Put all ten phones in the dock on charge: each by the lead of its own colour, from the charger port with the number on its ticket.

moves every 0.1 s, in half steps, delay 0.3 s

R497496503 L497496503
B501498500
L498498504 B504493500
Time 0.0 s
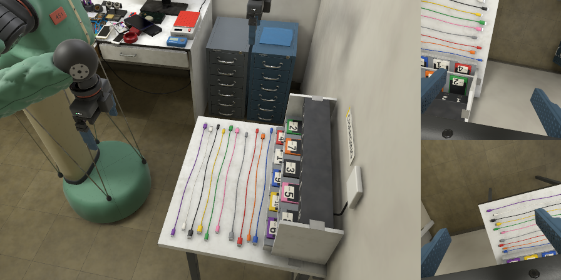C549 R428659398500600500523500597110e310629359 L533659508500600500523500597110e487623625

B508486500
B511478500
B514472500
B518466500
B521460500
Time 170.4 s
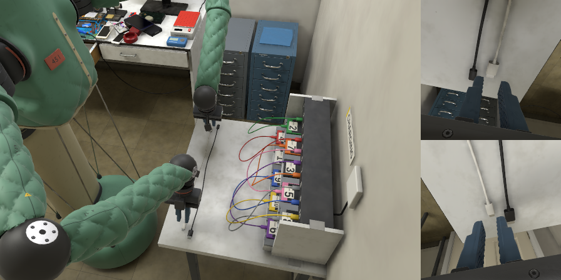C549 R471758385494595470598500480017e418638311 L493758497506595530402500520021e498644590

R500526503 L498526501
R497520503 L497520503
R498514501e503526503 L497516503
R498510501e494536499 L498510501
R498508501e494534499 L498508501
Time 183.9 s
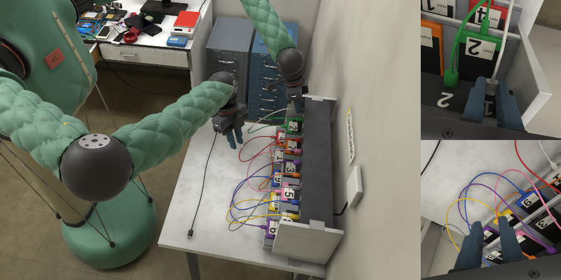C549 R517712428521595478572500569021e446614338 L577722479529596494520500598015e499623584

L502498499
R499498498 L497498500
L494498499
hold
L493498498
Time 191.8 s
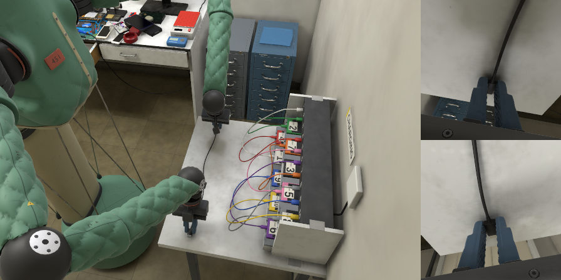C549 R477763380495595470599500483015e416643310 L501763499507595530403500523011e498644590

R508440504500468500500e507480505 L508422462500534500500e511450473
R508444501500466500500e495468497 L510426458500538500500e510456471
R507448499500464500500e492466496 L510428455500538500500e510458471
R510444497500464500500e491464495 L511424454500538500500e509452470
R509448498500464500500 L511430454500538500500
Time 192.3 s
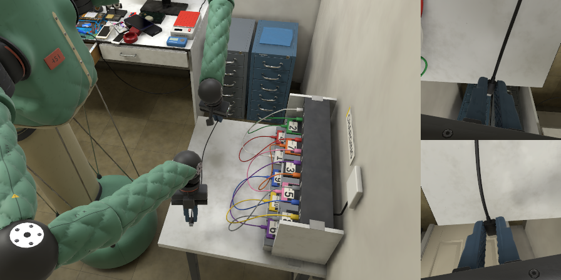C549 R478749382501595469600500503015e414636309 L502745491513595528410500543011e499634587

R512448498500464500500 L514432452500538500500
R513450497500466500500 L520438449500536500500
R517448496500464500500 L528440446500538500500
R522450495500464500500 L532448442498538501500
R525452495500464500500e490474498 L539456437497538500500
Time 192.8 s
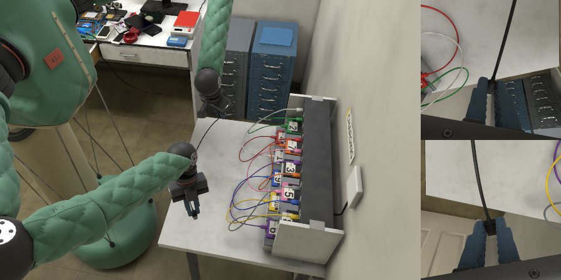C549 R482735380511595471593500536015e409627306 L506727478522595522430500571011e500621580

R527456495500464500500e494474499 L544466435499538498500e509484451
R532456494500464500500 L549474436499538498500
R536460493499464498500 L550478435500538500500
R538466492499464498500 L551488437500538500500
R540468492500464500500 L553490435499538498500
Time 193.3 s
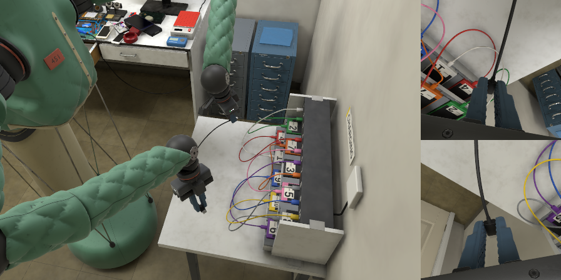C549 R488724378520595477576500565015e403619304 L516716461528595513459500591011e502614571

R540472492500464500500 L553492438499538498500
R543476493499464498500e511490507 L553492438499538498500
R546478493499464498500e515490508 L554494437499538498500
R545480491500466500500e515494508 L554506440499534498500
R539486494500470500500 L552526447500530500500
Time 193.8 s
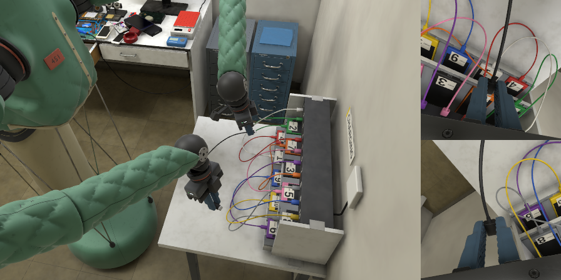C549 R499716375527595485550500586015e400615303 L530713443531595503493499600011e504613560

R535488495500474500500 L547552456500522500500e509550445
R529490497500478500500 L539576472e509560448
R517492499500484500500 L528586487499502498500
L520578496
L514566501
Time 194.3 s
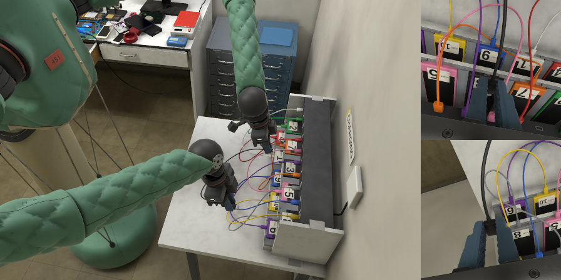C549 R511713373530595493524500597015e401613304 L544721428530595495519499598011e505619548

L510550502
L504528502
hold
hold
L498496501
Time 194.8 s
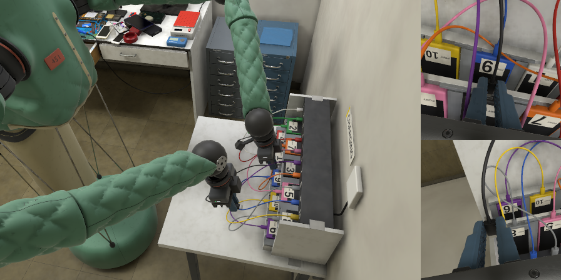C549 R512712372530595494520500598015e402613304 L549739426530595494520500598011e506632542

R498496504
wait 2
R498496504
L498496504
hold
R497496503 L497496503
hold
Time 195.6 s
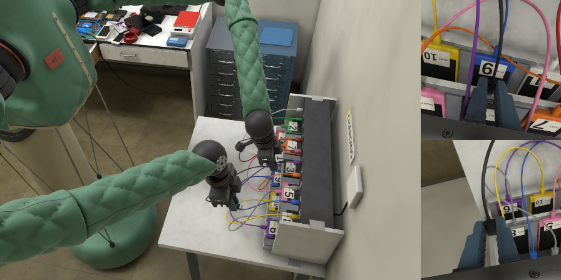C549 R512712373530595494520500598015e402613304 L549740426530595494519500598011e506633542

hold
L505498506
L511498507
L512496505
L510496502
L510496500
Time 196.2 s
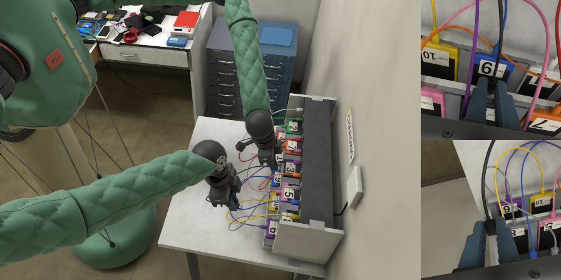C549 R512712373530595494520500598015e402613304 L551740427530595494519500598011e507633542

L512498498
L513498500
L516496500
L518498500
L520498499
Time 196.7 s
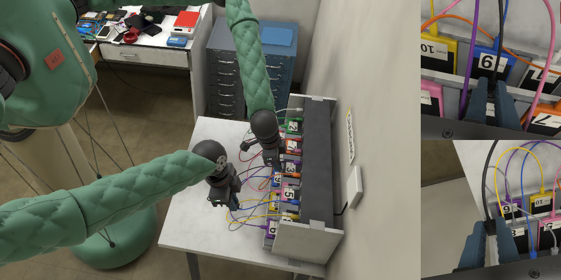C549 R512712373530595494520500598015e402613304 L553740426530595495519499598011e507634541

hold
hold
L506498501
L500498503
L495498504497500497500
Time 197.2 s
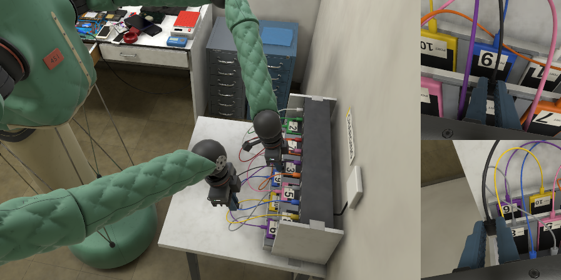C549 R512712373530595494520500598015e402613304 L555740426529596495519499598011e506634540

L493496504
L491496505
hold
hold
L493496504
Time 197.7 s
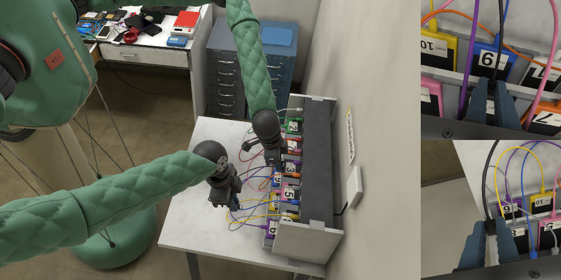C549 R513712372530595494520500598015e402613304 L555740426530595494519500598011e507634541

L493496504501500502510
L493496504501500502507
hold
hold
L497494503
L494480502
